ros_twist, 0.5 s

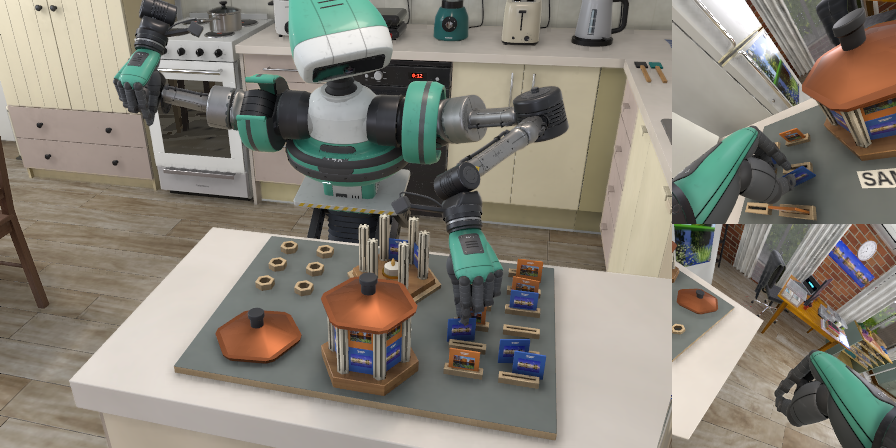R 399 -325 287, 0 0 -100, 99 -12 0, 0, tips 13 40 123, 19 50 125, 6 44 68, -10 41 60, -22 40 55. L 638 359 72, 9 4 -99, -91 -40 -10, 0, tips 16 -35 124, 16 -57 126, 6 -43 74, -10 -40 66, -22 -39 59. Base. Camera 1543 412 718, -85 -25 -47, -27 96 -3

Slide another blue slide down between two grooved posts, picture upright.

right_twist: {linear: {x: 0.000, y: 0.000, z: 0.000}, angular: {x: 0.00, y: 0.00, z: 0.00}}
right_gripper: {position: 0.000}
right_thumb: {thumb_x: 0.000, thumb_y: 0.000, thumb_z: 0.000}
right_index: {index_x: 0.000, index_y: 0.000, index_z: 0.000}
right_middle: {middle_x: 0.000, middle_y: 0.000, middle_z: 0.000}
right_ring: {ring_x: 0.000, ring_y: 0.000, ring_z: 0.000}
right_little: {little_x: 0.000, little_y: 0.000, little_z: 0.000}
left_twist: {linear: {x: -0.001, y: 0.001, z: -0.012}, angular: {x: 0.00, y: 0.00, z: 0.00}}
left_gripper: {position: 0.001}
left_thumb: {thumb_x: 0.001, thumb_y: -0.011, thumb_z: -0.003}
left_index: {index_x: 0.001, index_y: 0.013, index_z: -0.004}
left_middle: {middle_x: 0.000, middle_y: 0.000, middle_z: -0.003}
left_ring: {ring_x: 0.000, ring_y: 0.001, ring_z: -0.003}
left_little: {little_x: 0.000, little_y: 0.000, little_z: 0.000}
cmd_vel: {linear: {x: 0.000, y: 0.000}, angular: {z: 0.000}}
